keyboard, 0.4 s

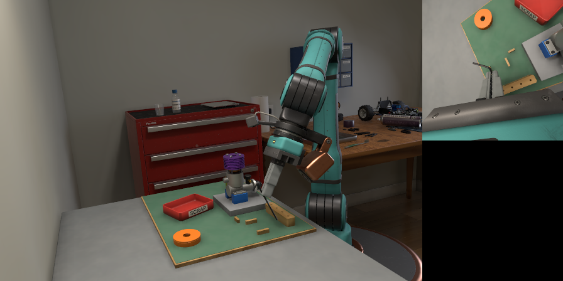R 101 275 741, -42 89 -18, -11 14 98, 2. Camera 372, -2 20 98, 100 8 0

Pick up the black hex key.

> d40 r4 w8 i4 e3 j16 x2
